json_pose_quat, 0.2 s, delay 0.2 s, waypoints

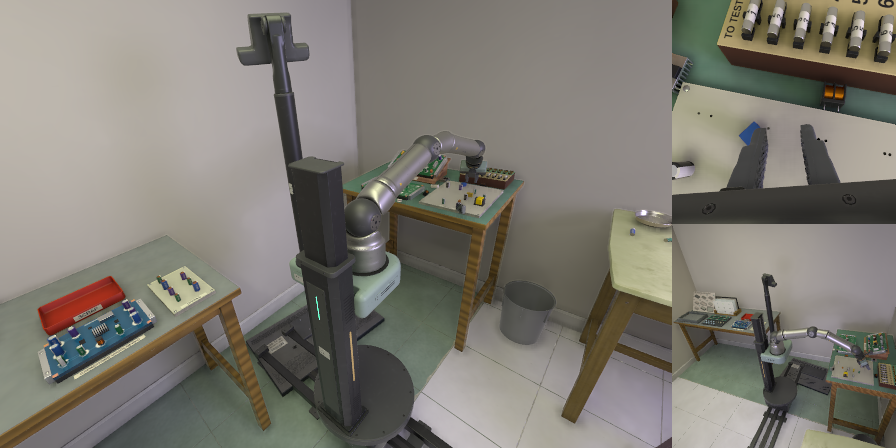R 869 -42 43, 53 17 -83, 29 -96 -1, 28. Base. Camera -602 -510 607, 63 61 -47, 66 -75 -8
{"arm": {"position": [0.869, -0.042, 0.043], "rotation": [0.046, -0.946, -0.137, -0.289], "gripper": 0.028}, "base": [0.000, 0.000, 0.000]}

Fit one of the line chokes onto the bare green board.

{"arm": {"position": [0.919, -0.080, 0.031], "rotation": [0.013, -0.925, -0.030, -0.379]}}
